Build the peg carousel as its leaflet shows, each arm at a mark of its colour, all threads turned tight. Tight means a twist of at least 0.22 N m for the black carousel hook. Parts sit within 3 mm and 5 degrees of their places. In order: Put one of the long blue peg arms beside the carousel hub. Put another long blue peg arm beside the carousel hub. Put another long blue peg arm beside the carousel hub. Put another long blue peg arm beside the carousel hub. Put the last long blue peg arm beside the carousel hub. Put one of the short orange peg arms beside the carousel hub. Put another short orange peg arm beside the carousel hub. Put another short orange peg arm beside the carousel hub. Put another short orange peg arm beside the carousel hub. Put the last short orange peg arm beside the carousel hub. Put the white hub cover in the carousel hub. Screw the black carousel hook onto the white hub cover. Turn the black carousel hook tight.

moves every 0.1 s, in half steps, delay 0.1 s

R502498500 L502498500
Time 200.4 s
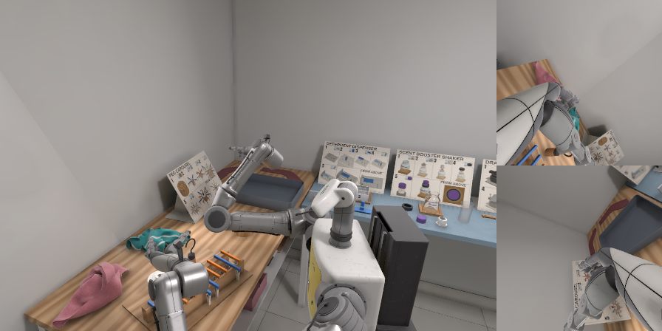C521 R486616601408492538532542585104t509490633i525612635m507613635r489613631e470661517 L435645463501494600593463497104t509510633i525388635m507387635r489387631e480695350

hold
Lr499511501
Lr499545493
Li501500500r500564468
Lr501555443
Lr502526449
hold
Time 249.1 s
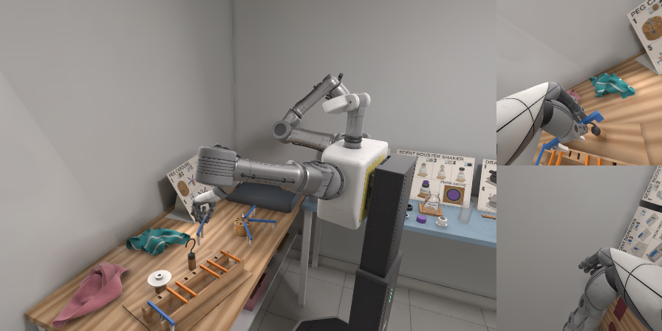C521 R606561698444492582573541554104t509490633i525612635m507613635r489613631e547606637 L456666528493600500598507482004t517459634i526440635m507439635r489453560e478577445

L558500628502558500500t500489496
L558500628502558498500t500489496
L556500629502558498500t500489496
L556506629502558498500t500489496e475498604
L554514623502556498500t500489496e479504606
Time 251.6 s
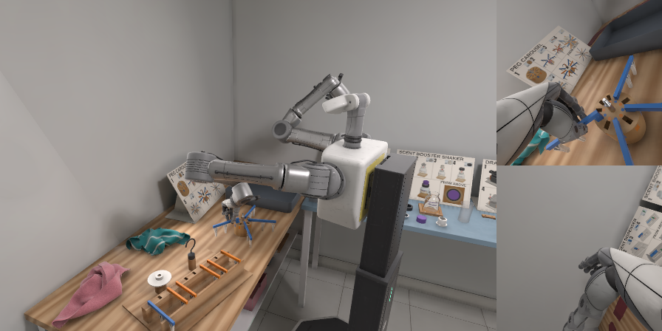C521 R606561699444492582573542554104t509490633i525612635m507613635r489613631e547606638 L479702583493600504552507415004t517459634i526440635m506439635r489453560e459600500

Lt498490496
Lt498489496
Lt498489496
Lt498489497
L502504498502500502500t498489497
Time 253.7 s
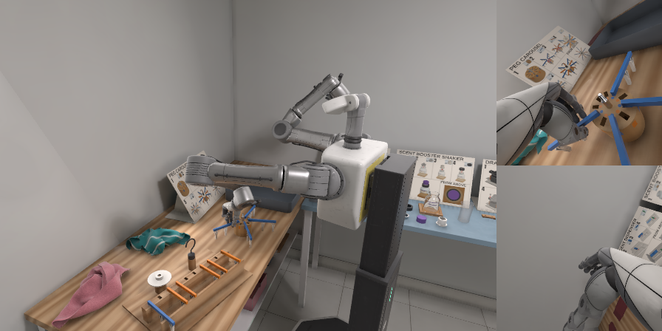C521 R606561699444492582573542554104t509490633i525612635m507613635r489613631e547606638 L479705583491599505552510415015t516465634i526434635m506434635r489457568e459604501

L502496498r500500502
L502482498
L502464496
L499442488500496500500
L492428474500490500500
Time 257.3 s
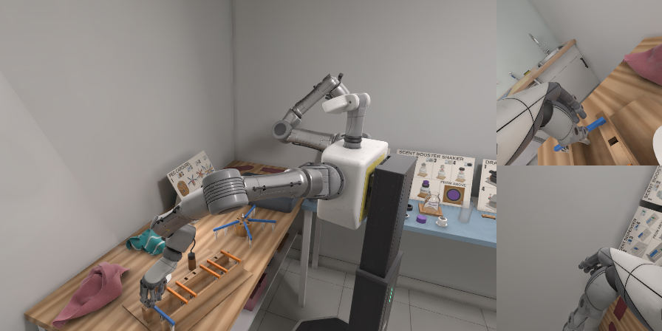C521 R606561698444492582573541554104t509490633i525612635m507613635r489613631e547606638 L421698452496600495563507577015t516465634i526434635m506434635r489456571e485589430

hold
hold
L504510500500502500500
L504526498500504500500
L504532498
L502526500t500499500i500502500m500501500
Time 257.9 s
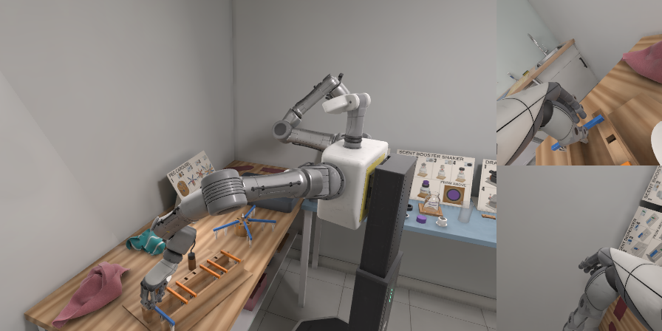C521 R606561698444492582573542554104t509490633i525612635m507613635r489613631e547606638 L421700453496600495564507576015t516465634i526434635m506434635r489456571e483590431

L502514500t500496499m500502499
L502502498t500499500i500501500m500501500
Lt501496500i500503500m500504500
L502496500i500505500m500504500
Lt501496500m500505500
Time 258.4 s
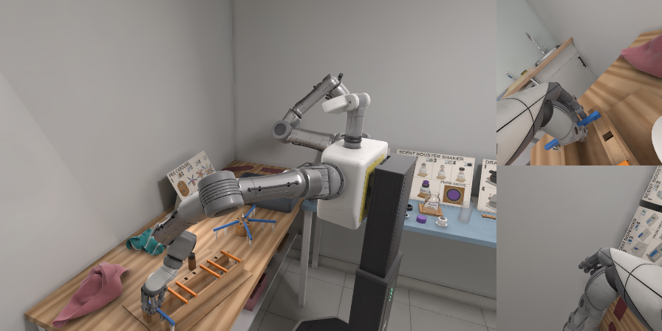C521 R606561698444492582573541554104t509490633i525612635m507613635r489613631e547606638 L421705452496600495565507576011t516462634i526436635m506436635r489456571e481592432

Lt500498500i500505500m500505500
Lt500497499i499501499m500501499
Lt501492497i499503498m500502498r500500499
Lt501487495i498505497m500503497r500500497
L502496500t501487496m500505498
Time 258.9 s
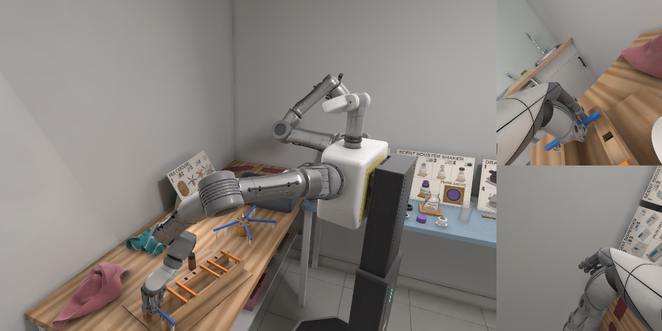C521 R606561698444492582573541554104t509490633i525612635m507613635r489613631e547606638 L421705452496600495565507576005t517461634i526439635m507439635r489456571e481592433

L504482500t501488496r500500497
L504468500t501489497r500500497
L502452502t501489496r500500497
L502438500t501489496r500500497
L504414500t501489496r500499497
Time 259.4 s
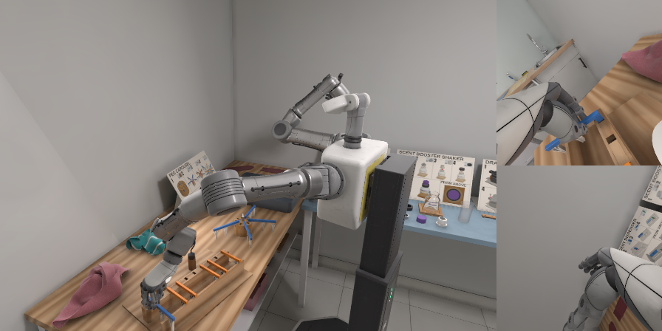C521 R606561698444492582573541554104t509490633i525612635m507613635r489613631e547606638 L421699452496600495565507576004t517459634i525439635m507439635r489456566e484589430

L504394504500498500500t500489496m499505497r500499497
L511382519500488500500t500489496r500499497
L519386543500476500500t500489496r500499498
L531418578500456498500t500489496r500499498
L541454606498438498500t500489496r500498499
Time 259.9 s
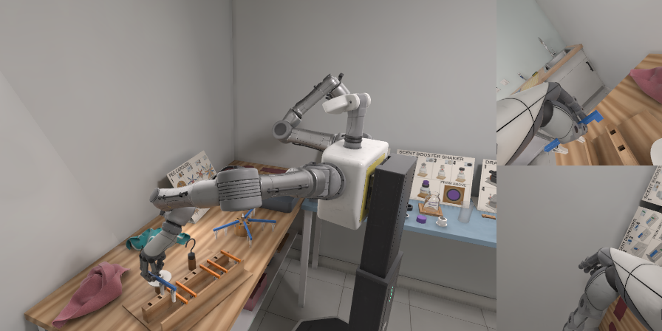C521 R606561698444492582573542554104t509490633i525612635m507613635r489613631e547606638 L423672456495600495558507581004t517459634i525439635m506439634r489455561e493583423

L544480621498432498500t500489496e407504604
L546494623498428498500t500489496e409508616
L548498621498428498500t500489496e421516613
L552500621500428498500t500489496e433518613
L552500621500428498500t500489496e445506614
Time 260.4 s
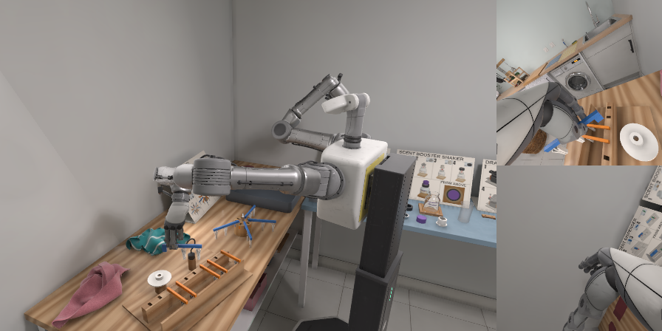C521 R605561699444492582573541554104t509490633i525612635m507613635r489613631e547606638 L434666486499600493499507600004t517459634i525439635m506439634r489453560e473585447

L550498621500428498500t500489496e457500611
L548498621500428498500t499489496e466510598
L548498621502428498500t499489496e473522582
L548500619502428500500t499489497e479526572
L550500619502428500500t499489497
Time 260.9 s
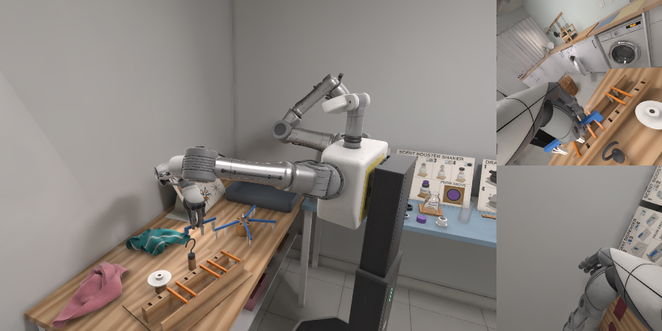C521 R606561699444492582573542554104t509490633i525612635m507613635r489613631e547606638 L447666519504600494438507578004t517459633i525439635m506440634r489453560e463587473

L552500619502428500500t499489497
L552500619502428500500t499489496m500504498
L550500619502426500500t499489496
L550500619504426498500t499489496
L550500619504428500500t499489496
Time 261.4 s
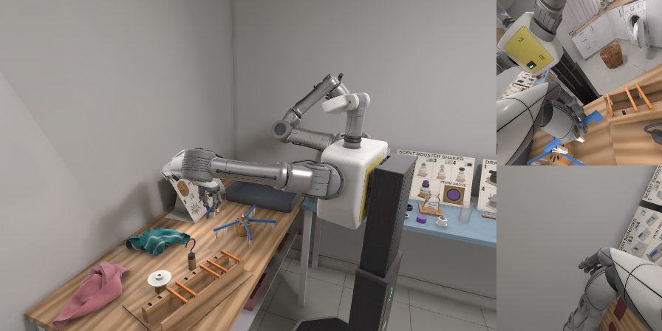C521 R606561699444492582573542554104t509490633i525612635m507613635r489613631e547606638 L460666551506600497403506522004t517459634i525439635m506439634r489453560e460593486

L550500617504428500500t499489496
L552500619504428500500t498489496
L550500619504426500500t498489496
L550508619504428500500t498489496
L549520611504432500500t498489496
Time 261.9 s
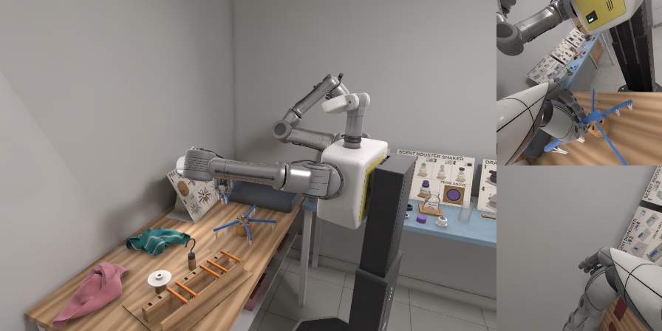C521 R606561699444492582573542554104t509490633i525612635m507613635r489613631e547606638 L473666583506600501410506457004t517459634i525439635m506439634r489453560e459595494

L540548584504446500500t498489496
L526574554504464500500t498489496
L514582525504482500500t498489496
L505578508t498489496
L504574500502498502500t498489496
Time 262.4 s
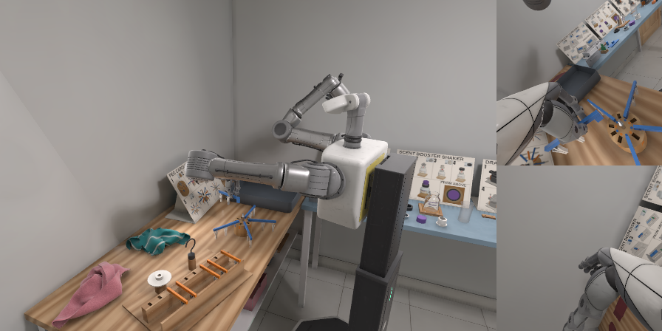C521 R606561699444492582573542554104t509490633i525612635m507613635r489613631e547606638 L481680603505600504435507425004t517459634i525439635m506439634r489453560e459601504

L504570498t498489497i500505499
L504554498t498489497
L502538498t497489496
L502520500t497489496
L502506500t497489496
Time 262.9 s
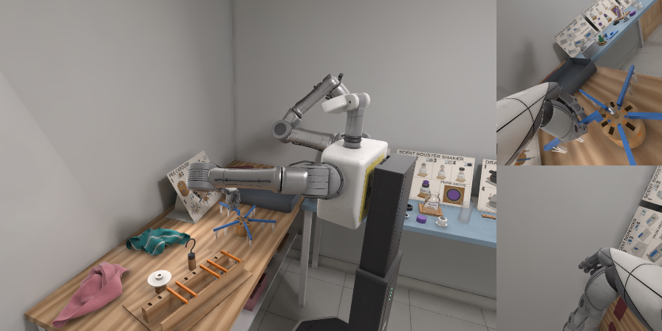C521 R606561699444492582573542554104t509490633i525612635m507613635r489613631e547606638 L481697603505600505435507424004t517459634i526439636m506439634r489453560e459612506

Lt497489496
Lt497489496
Lt497489496
Lt497489496
L502498498t497489497
L502498496t497489497
Lt497489497
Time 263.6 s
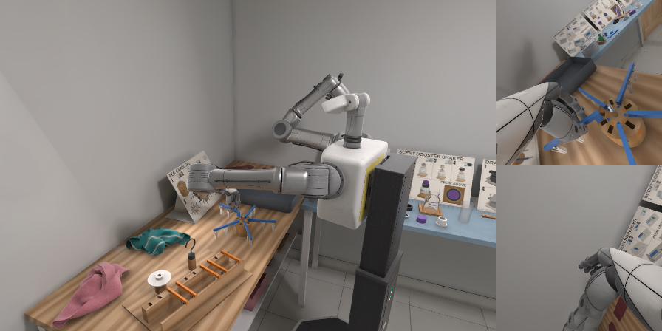C521 R606561699444492582573542554104t509490633i525612635m507613635r489613631e547606638 L481698603504600505435507424004t517459634i526439636m506439634r489453560e459613506

Lt497489496
Lt497489496i499506498
Lt497489496m500504499
L502502500t497489496
L500508500498500500500t497489496m500505498
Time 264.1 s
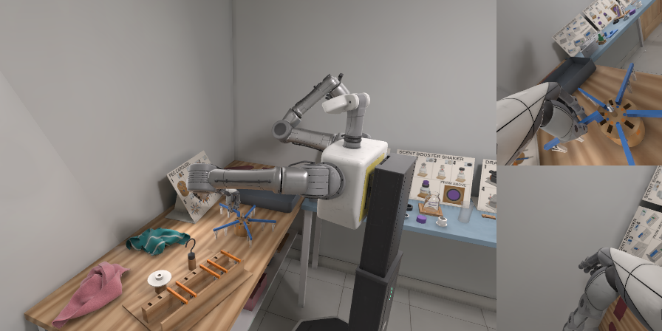C521 R606561699444492582573542554104t509490633i525612635m507613635r489613631e547606638 L481698603504600505435507424004t517459634i526439636m506439635r489453560e459613505

L500512498496500500500t497489496
L500514498t497489496
L502514498t497489496
L502514498t497489496
L502510500t497489496
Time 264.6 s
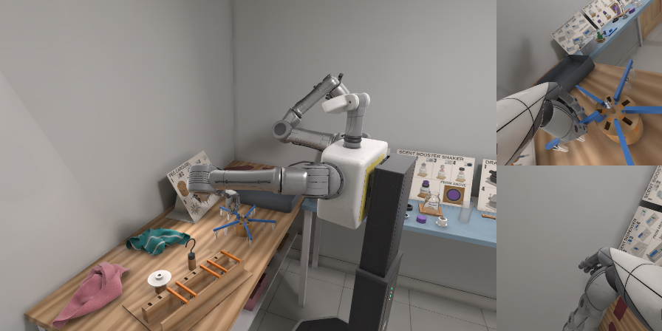C521 R606561699444492582573542554104t509490633i525612635m507613635r489613631e547606638 L481701603504600503435505424004t517459634i526439635m507439635r489453560e459615507

Lt497489496
Lt497489496
L502498498t497489496
Lt497489496
L502500498502500500500t497489496
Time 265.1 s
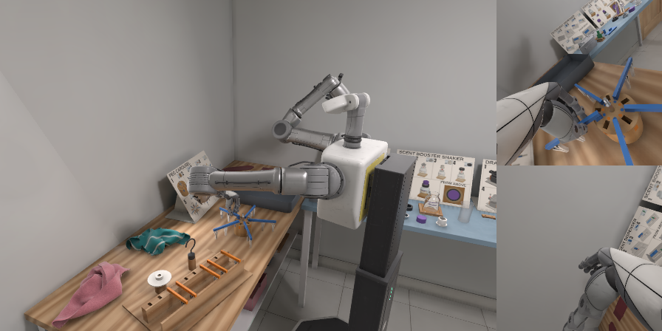C521 R606561699444492582573542554104t509490633i525612635m507613635r489613631e547606638 L481703603504600503435505424004t517459634i526440635m507439635r489453560e460616507

L502506498504500502500t497489496
L502510496504498502500t497489496
L502510496504498500500t497489496
L502506498504498500500t498495498i499503499m500502499
Lt500499500i500501500m500500501
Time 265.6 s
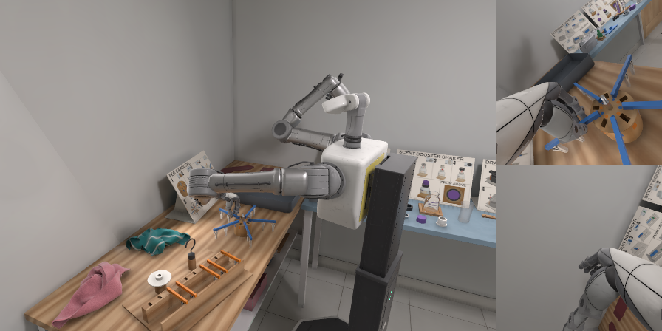C521 R606561699444492582573542554104t509490633i525612635m507613635r489613631e547606638 L481705602504600506436507424004t517459634i526439635m507439635r489453560e459618505

L502500498t500501500i500499500m500499500
Li500499500
Lt500501500i500499500m500499500
Li500498500m500498500
Lt500503500i500496500m500497500
Li500497500
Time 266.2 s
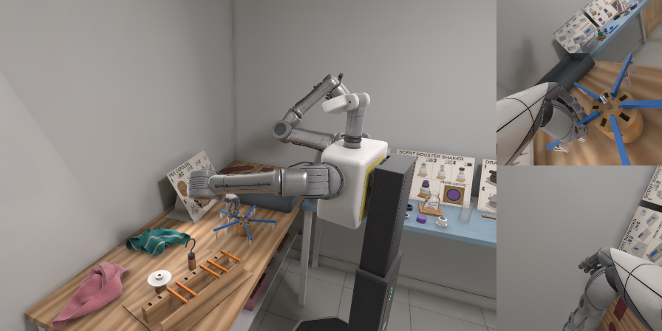C521 R606561699444492582573542554104t509490633i525612635m507613635r489613631e547606638 L481705602504600507436508423008t517461634i527438636m507437635r489453560e459619505

Li500497500r500502504
Lm500499500r500503507
Lt500501500i499499500r500503507
Lr500501506
L500498498r500500504
